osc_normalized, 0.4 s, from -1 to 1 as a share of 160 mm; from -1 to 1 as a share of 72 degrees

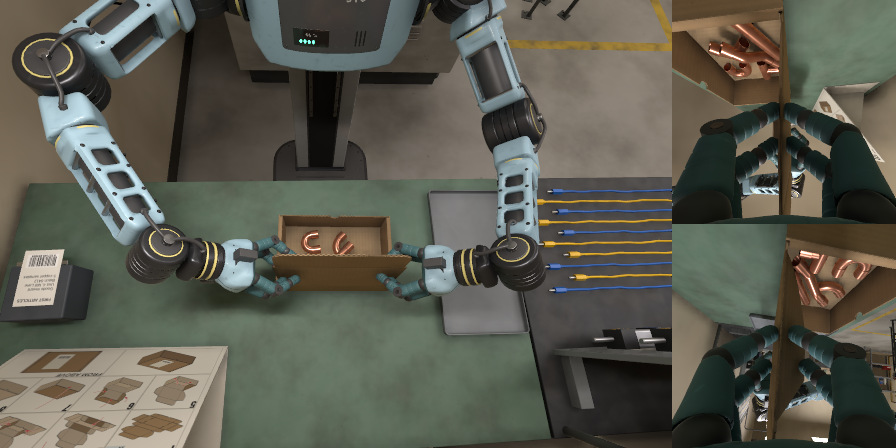R 556 -96 177, 2 77 -64, -99 -9 -13, 7, tips 19 -12 131, 19 11 131, -19 23 131, -19 -20 131. L 568 92 177, -5 -76 -64, 99 -12 7, 0, tips 19 5 128, 19 -9 129, -19 -10 126, -19 7 128. Base. Camera 667 -48 795, -31 7 -95, 4 100 6

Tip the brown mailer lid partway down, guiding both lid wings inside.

[-0.178, 0.009, -0.078, 0.021, -0.240, -0.005, 1.00, -0.003, 0.173, -0.127, 0.000, -0.265, -0.238, 0.000, -0.293, -0.198, 0.000, 0.295, -0.211, -0.193, -0.005, -0.071, -0.030, -0.261, -0.007, 1.00, 0.000, 0.000, 0.000, 0.000, 0.000, 0.000, 0.000, 0.000, 0.000, 0.000, -0.001, 0.006, 0.000, 0.000, 0.000]
